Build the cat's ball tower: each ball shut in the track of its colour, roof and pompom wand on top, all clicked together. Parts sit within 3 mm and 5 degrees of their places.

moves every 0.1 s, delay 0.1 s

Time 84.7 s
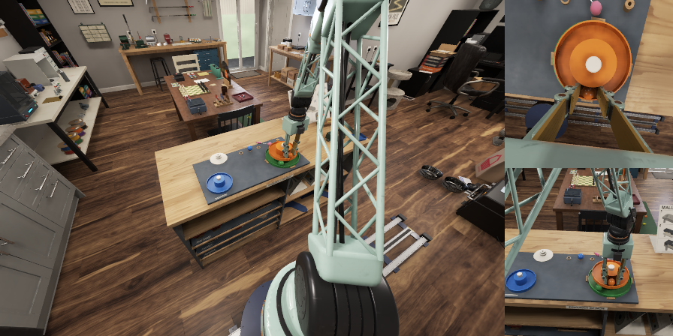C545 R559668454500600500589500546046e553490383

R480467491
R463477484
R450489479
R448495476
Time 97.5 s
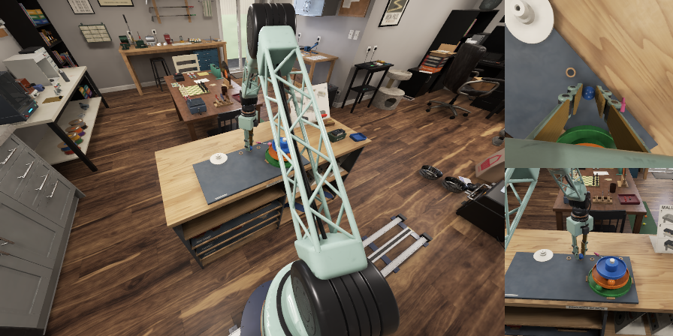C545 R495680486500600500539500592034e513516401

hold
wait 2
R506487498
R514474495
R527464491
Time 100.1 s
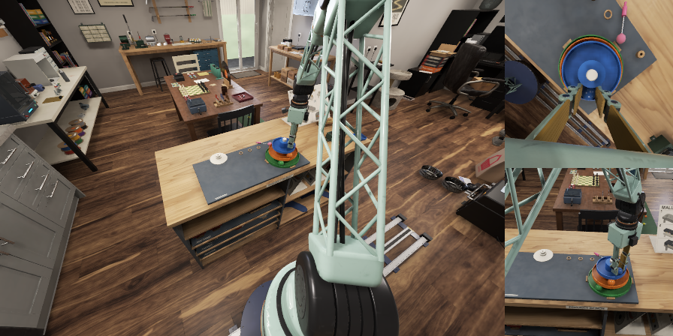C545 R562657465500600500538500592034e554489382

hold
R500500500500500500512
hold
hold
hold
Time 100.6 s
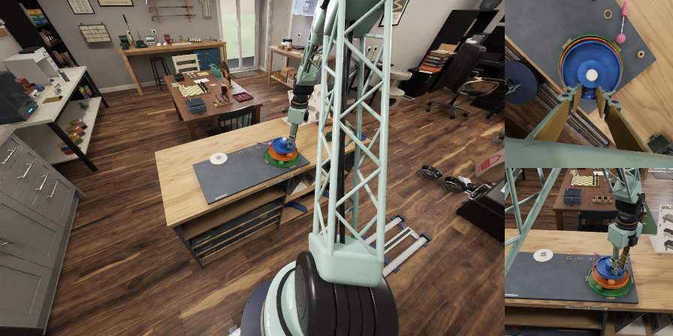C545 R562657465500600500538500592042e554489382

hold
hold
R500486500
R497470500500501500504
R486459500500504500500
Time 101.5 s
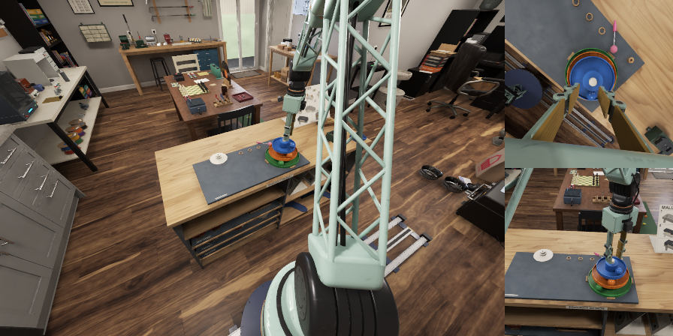C545 R552641465500600501547499589050e547481374

R443511499499509500500
R445514499500508501500
R445516499500508502500
R445515499500509502500
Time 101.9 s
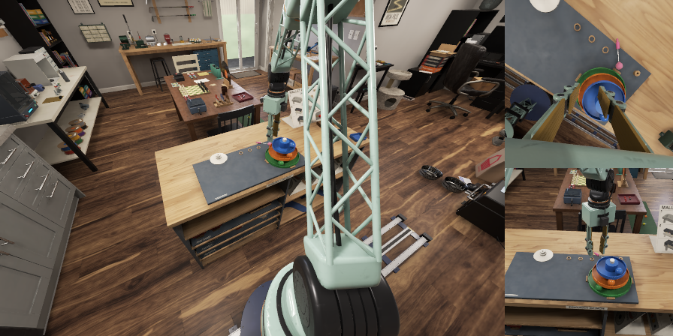C545 R532643465501600500556499583050e534482376

R445515499500509501500
R445515499500508501500
R445515499501508501500
R445515500501509502500
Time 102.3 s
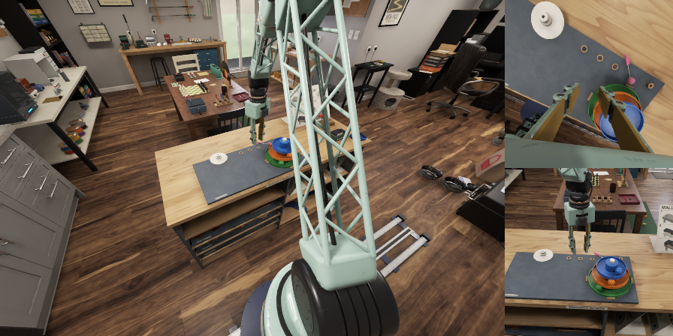C545 R509649464502600500567499575050e521487378

R444515499500509502500
R445515499500508502500
R445515499500508502500
R445514499501508501500
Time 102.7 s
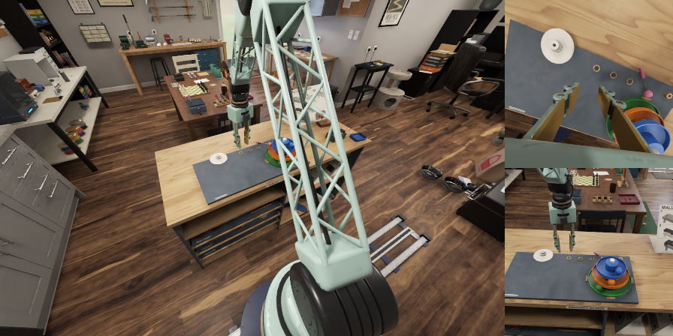C545 R486656464501600499575499566050e507492381

R446515499501509501500
R449516499501508502500
R453515500501507502500
R460513500501506502500
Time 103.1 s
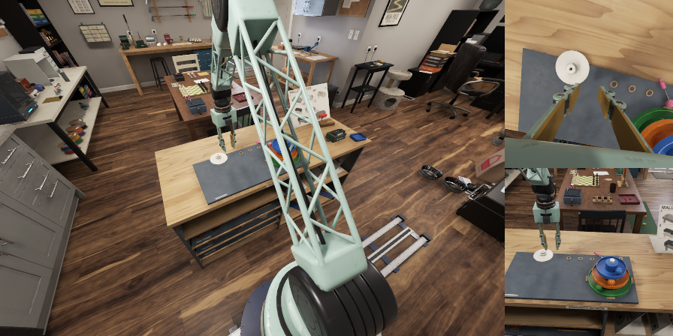C545 R461663463502600500584499554050e493500382

R466512500500506502500
R476511500500504502500
R484510500501503501500
R492508499
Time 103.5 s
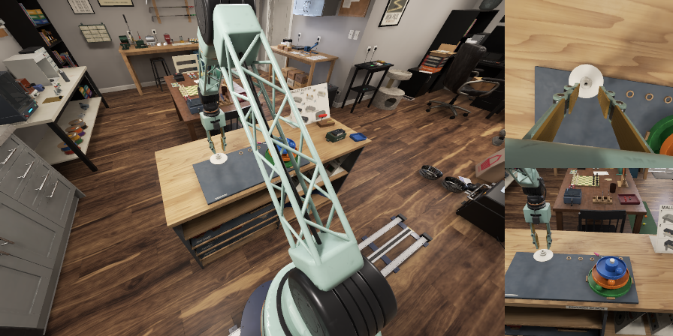C545 R446668463501600499588499547050e484506384

R498504500
hold
hold
R500500500500500501500
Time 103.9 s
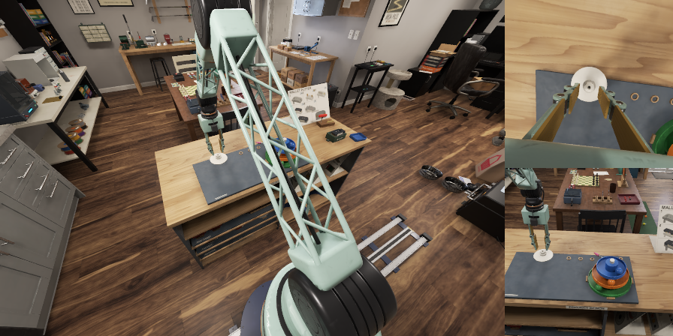C545 R444670463501600500589499546050e483507384

hold
hold
R500509500
R500518501
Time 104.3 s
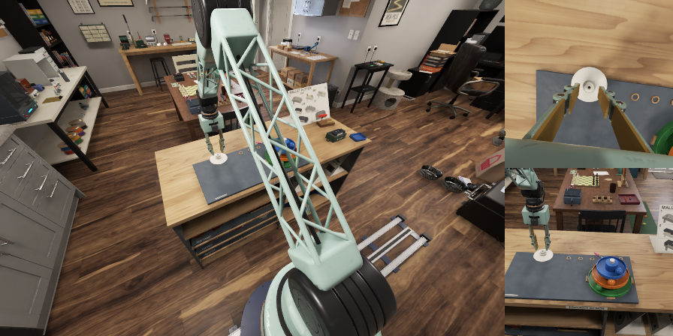C545 R444670463500600500589500546050e483507384

R500521501
R500515500500500500464
R500507500
R500503500
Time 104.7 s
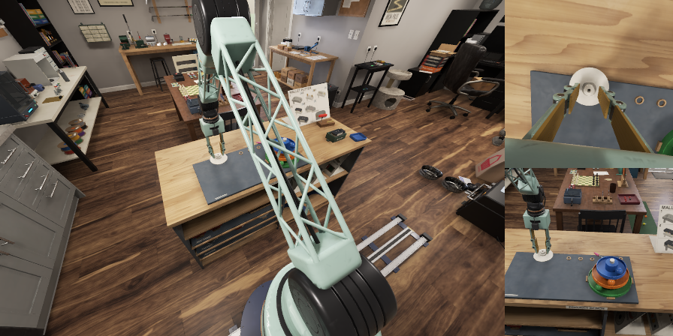C545 R444677464500600500589500546050e482511387

hold
hold
R500501500
hold
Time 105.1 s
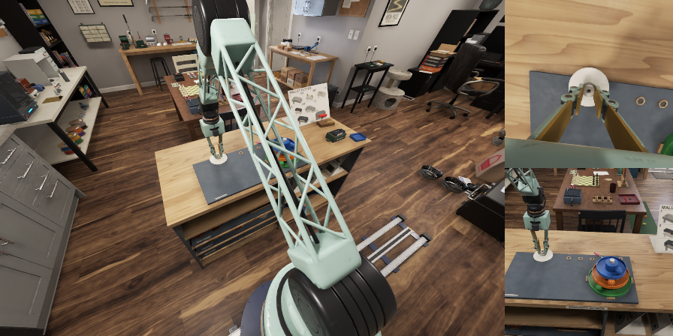C545 R444678463500600500589500546026e482512387

hold
hold
R508489500
R518477501
R533469502
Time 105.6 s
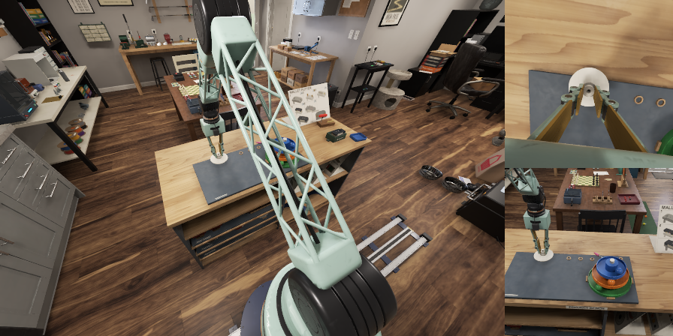C545 R445677463501600500589499546026e483511386

R543473503
R551476503
R553476503
R553477503
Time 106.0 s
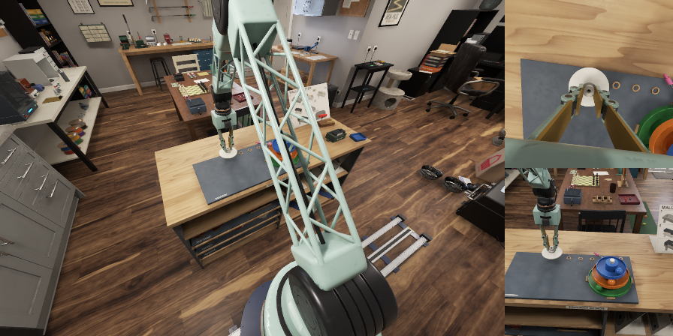C545 R464664465499600501589501546026e494500383

R553478503
R553479503
R553478503
R553479503
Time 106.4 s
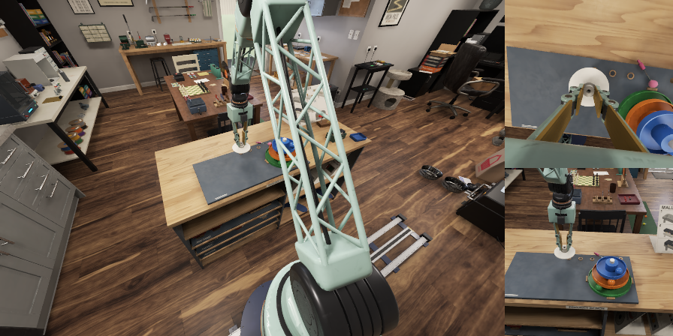C545 R486655466499600501589501546026e509492381

R553478503
R553479503
R553478503
R554478503
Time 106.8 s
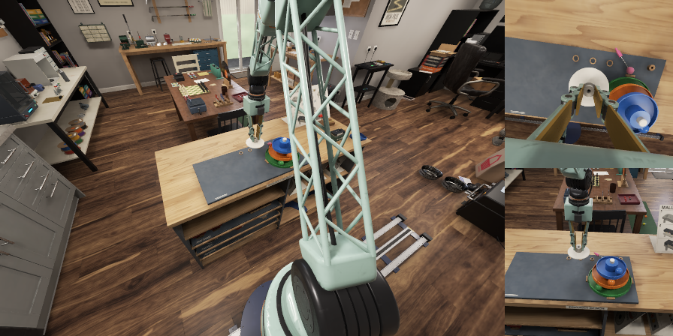C545 R506647467499600501589501546026e522486378

R553479504
R553479503
R553481503
R553486503
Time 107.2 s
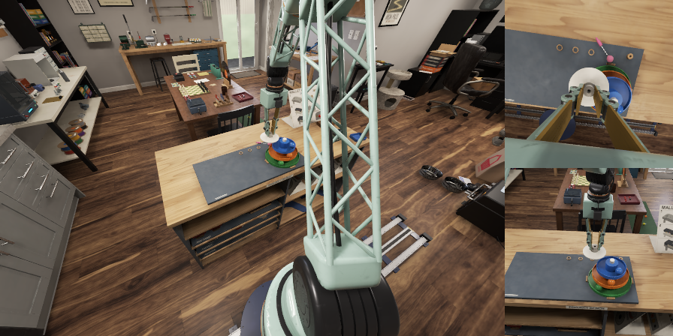C545 R531637468499600500589501546026e535481374

R550492504500500498500
R540504503
R528514502
R514517501
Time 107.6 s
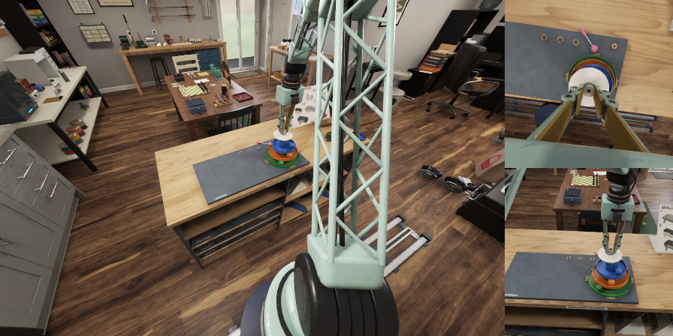C545 R549635469499600500589501546026e545480374

R505513500
R500507500
hold
hold
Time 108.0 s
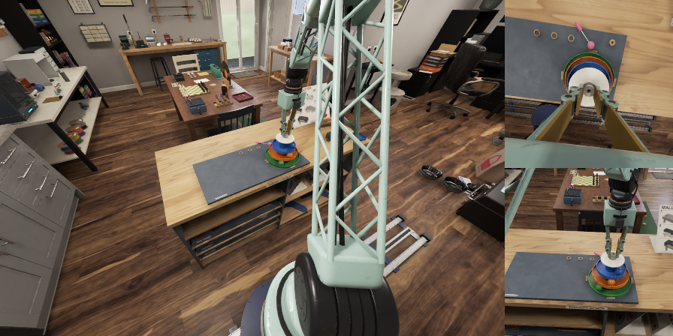C545 R552640469500600500589500546026e547483376

hold
R500503500
R500506500
R500509500
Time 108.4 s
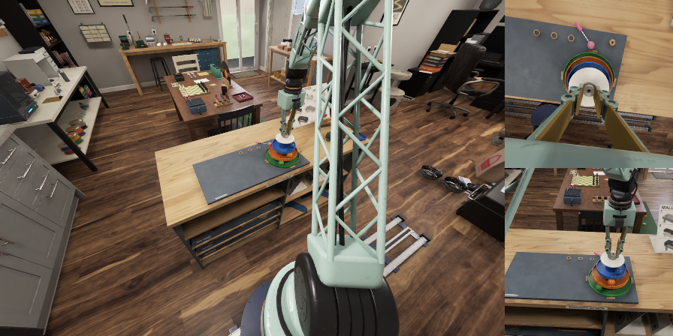C545 R552641469501600500589499546026e547483376

R500509500
R500509500
R500509500
R500509500
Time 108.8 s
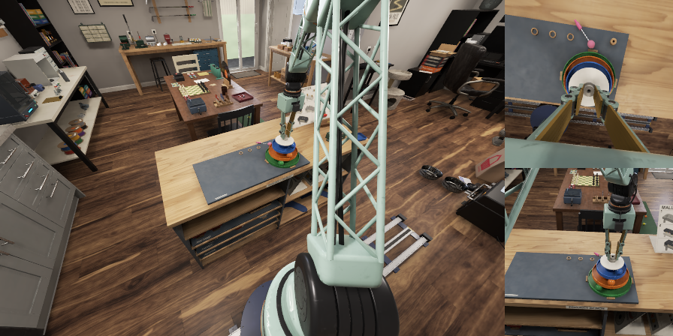C545 R552645469501600500589499546026e547484378

R500510500
R500512500
R500513500
R500509500
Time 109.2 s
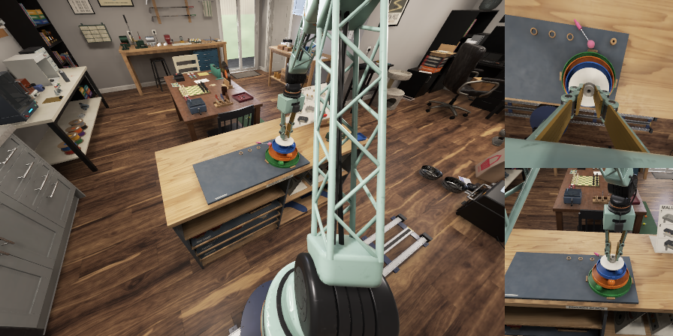C545 R552645470500600501589499546026e547485379

R500504500
R500501500
R500498500
R500497500
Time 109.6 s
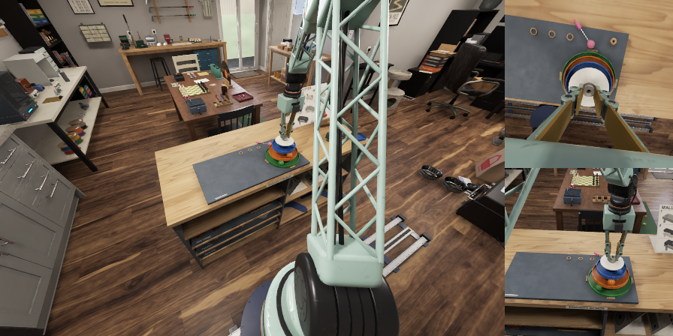C545 R552645469500600501589499546026e547485378

hold
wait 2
R500500500
R500502500500500500517
hold
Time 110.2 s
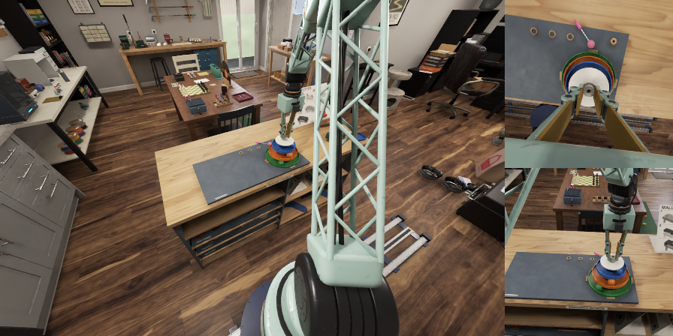C545 R552645469501600500589499546026e547485378

hold
hold
hold
hold
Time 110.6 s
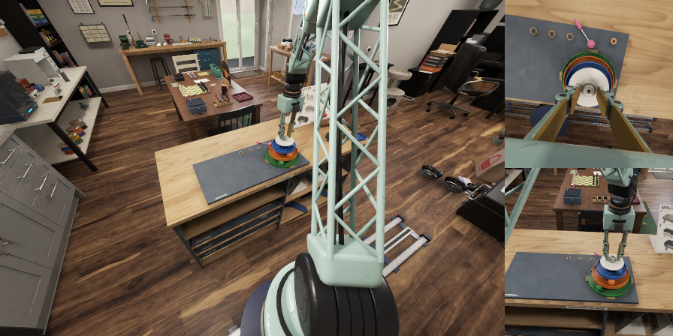C545 R552645469501600500589499546044e547485379

R497486503500497500481
R492476508500493500500
R480484519500488500500
R470506531499483500500
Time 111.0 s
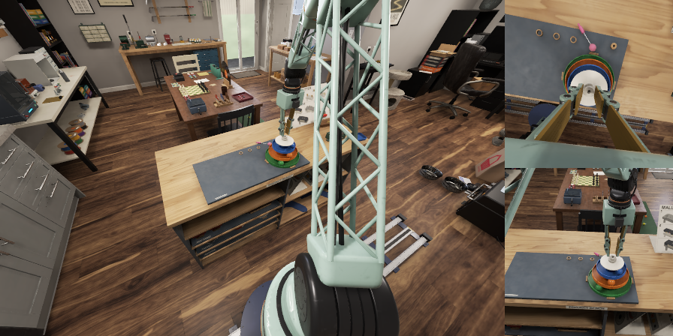C545 R550639472500600501585499552025e546483377

R464525537499481500500
R464531535500481500500
R466534534501481500500
R466536534501481500500
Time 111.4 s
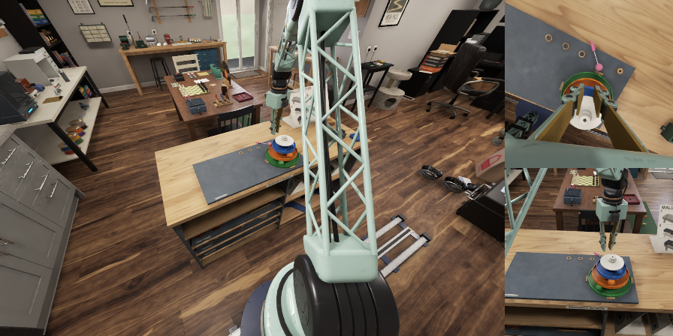C545 R536648486501600499569501573025e539495388

R468536533502481500500
R470534530502482501500
R473531527502484501500
R477528523502487501500
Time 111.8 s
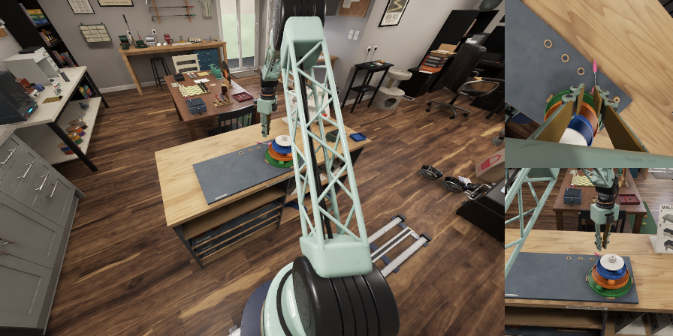C545 R523662498501600498547501588025e531511400

R482523518502489501500
R487519513502491501500
R493514508
R497509503502498501500
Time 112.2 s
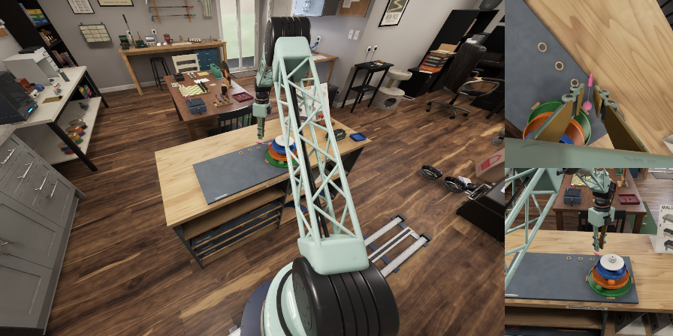C545 R516670505501600498534502594025e526523407

R500504501
hold
R500500500501500500500
hold
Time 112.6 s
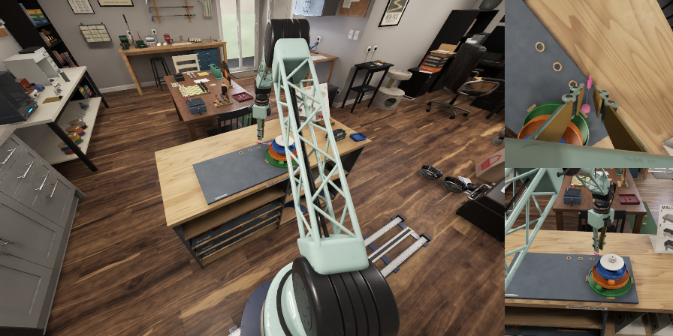C545 R516672506501600499533500594025e526524408

R500502500
R500514500
R501526500
R501529500
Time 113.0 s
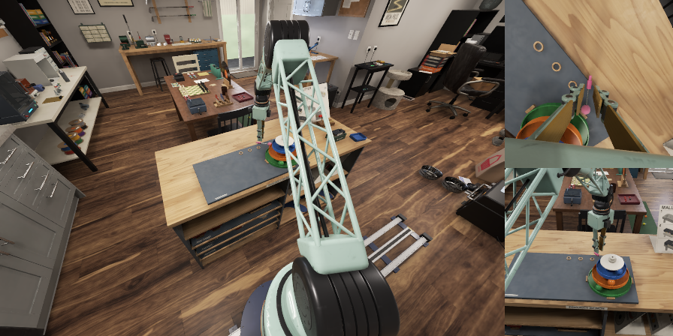C545 R516675506501600500533500594025e526525408

R501521500500500500475
R500511500
R500505500501500500500
hold
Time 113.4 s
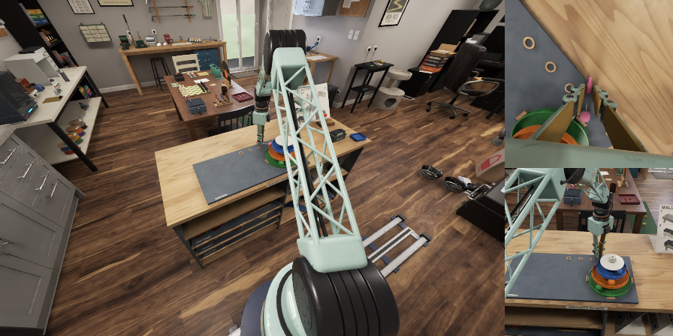C545 R516683506501600499533501594016e526530411

hold
hold
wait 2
R500488499500500498500
R502476498499499495500
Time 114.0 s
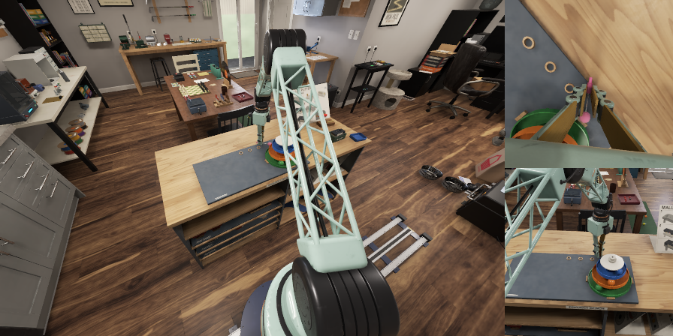C545 R516683506501600500533500594012e526530411

R505470493497498489500
R509474489496498484500
R512477486495498481500
R513475485495497479500
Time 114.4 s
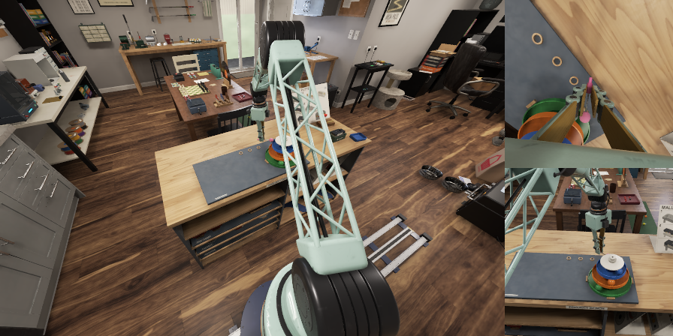C545 R518674503512599498531498595012e522525407

R514477485495497479500
R513478484495497478500
R514477484495497478500
R513477484495498478500
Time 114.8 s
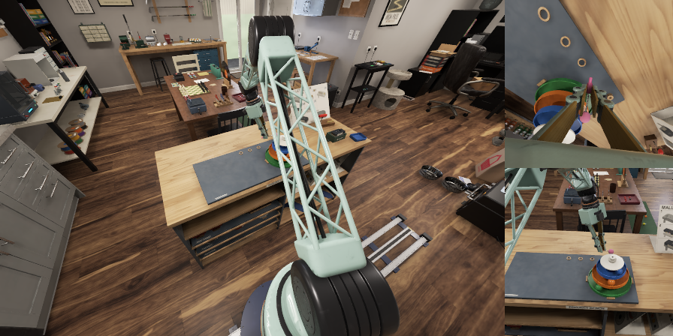C545 R524664497537593494526496596012e513522404

R514478484495498479500
R514479484495498479500
R514478483494498479500
R513478483495498478500
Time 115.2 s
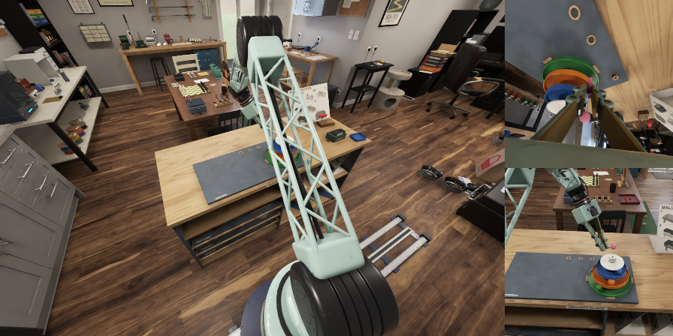C545 R530654490560579491521494598012e505522403

R514478483495497478500
R514478483495497478500
R514478483495498479500
R514479483495499479500
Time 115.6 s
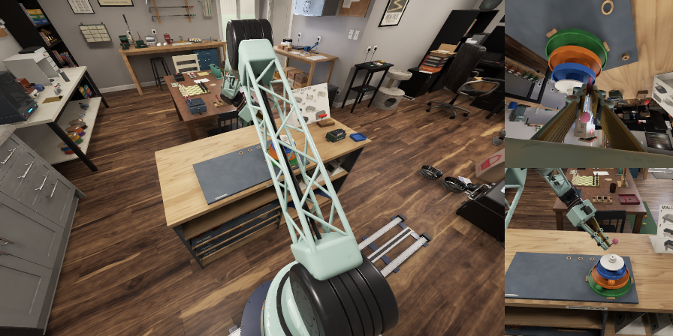C545 R536645484580560490515495599012e498524401

R514479483495498479500
R515481482495498479500
R517484480495498478500
R516489480496498479500
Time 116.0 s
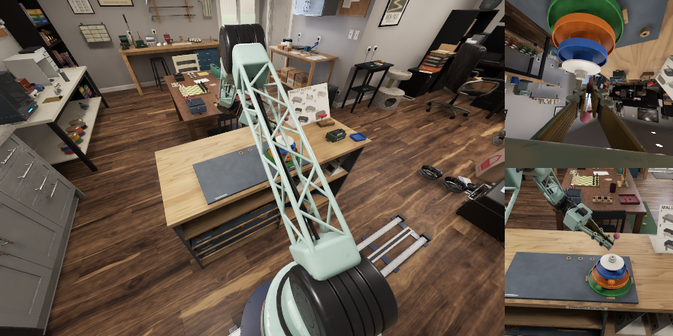C545 R541637477591539491511497599012e493527401

R512500484496499481500
R507509490497499485500
R503513496497500490500
R501509498499500494500
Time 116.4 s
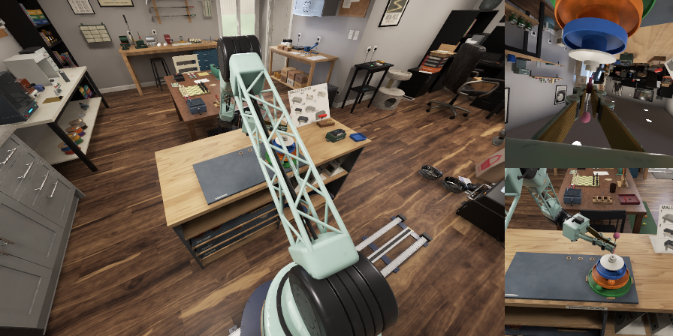C545 R547635470599513493507500600012e490535404

hold
R500501500500500500500
hold
hold
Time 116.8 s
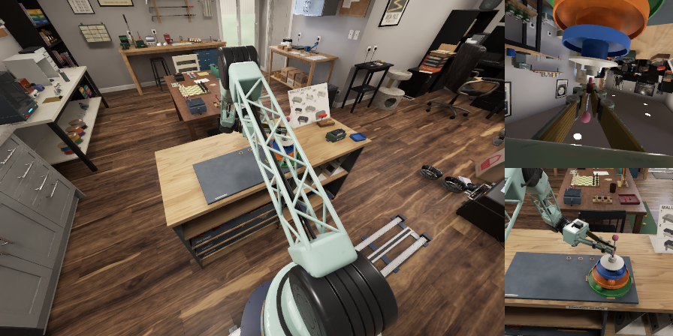C545 R547638470599507493507500600012e489540406

R501502499
R501504499501500500500
R500506500
R499507500
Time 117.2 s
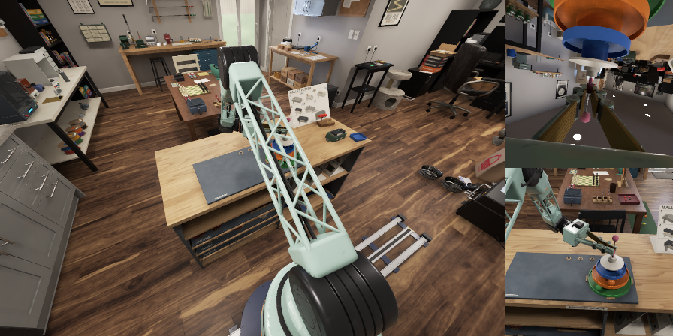C545 R548638469599508493507500600012e489540406

R500507500
R500507500
R500507500
R500507500
